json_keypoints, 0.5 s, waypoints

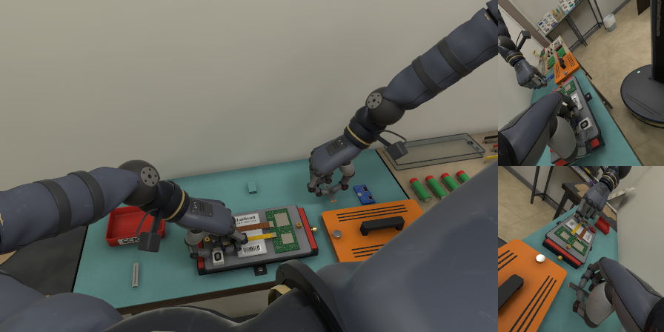R 498 -140 32, 0 -2 -100, 22 98 -2, 0, tips 18 35 106, 20 54 108, 6 44 66, -10 42 59, -22 41 53. L 444 129 33, 0 0 -100, 22 98 0, 15, tips 17 -25 106, 17 -68 108, 6 -43 74, -10 -40 66, -21 -39 60. Base. Camera 19 194 608, 72 -24 -65, -36 -93 -6
{"right": {"points": [498.3, -137.7, 151.6, 495.6, -149.3, 31.8, 499.9, -129.8, 31.5], "thumb": [17.6, 34.8, 106.3], "index": [19.6, 53.7, 107.6], "middle": [6.4, 44.4, 66.5], "ring": [-10.3, 41.8, 58.8], "little": [-21.7, 41.1, 53.5]}, "left": {"points": [443.4, 129.4, 153.1, 447.4, 146.6, 33.1, 439.7, 112.0, 33.1], "thumb": [17.2, -25.4, 106.3], "index": [17.3, -68.3, 107.7], "middle": [6.1, -43.4, 74.3], "ring": [-9.7, -39.9, 65.9], "little": [-20.9, -39.3, 59.7]}, "base": [0.0, 0.0, 0.000]}

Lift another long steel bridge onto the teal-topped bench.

{"right": {"points": [501.4, -147.7, 118.1, 498.2, -161.2, -1.5, 502.5, -141.7, -2.2], "thumb": [18.1, 37.8, 105.0], "index": [19.9, 51.0, 106.2], "middle": [6.4, 44.5, 66.5], "ring": [-10.5, 42.0, 58.6], "little": [-21.3, 41.1, 53.4]}, "left": {"points": [444.0, 130.2, 152.6, 447.9, 147.4, 32.6, 440.2, 112.7, 32.6], "thumb": [17.2, -25.4, 107.0], "index": [16.8, -67.5, 107.6], "middle": [6.1, -43.4, 74.5], "ring": [-9.7, -39.7, 65.3], "little": [-20.9, -39.5, 60.0]}}
